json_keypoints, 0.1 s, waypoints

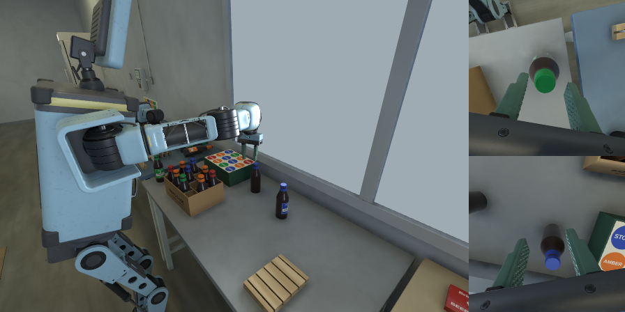R 600 -153 989, -9 -6 -99, -42 91 -1, 47. L 295 319 951, -16 7 -98, 42 91 0, 46. Base. Camera -25 -883 1444, 54 73 -42, 80 -60 -3
{"right": {"points": [610.9, -146.3, 1108.1, 614.1, -183.5, 989.2, 585.6, -122.4, 988.4]}, "left": {"points": [314.5, 310.0, 1069.1, 309.2, 348.9, 950.9, 281.6, 288.4, 951.0]}, "base": [0.0, 0.0, 0.000]}

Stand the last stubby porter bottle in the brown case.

{"right": {"points": [610.4, -146.5, 1107.5, 613.8, -183.9, 988.6, 586.0, -122.5, 987.6]}, "left": {"points": [314.3, 310.5, 1058.7, 309.6, 349.3, 940.4, 282.0, 288.8, 940.4]}, "base": [-0.1, 0.1, 0.000]}
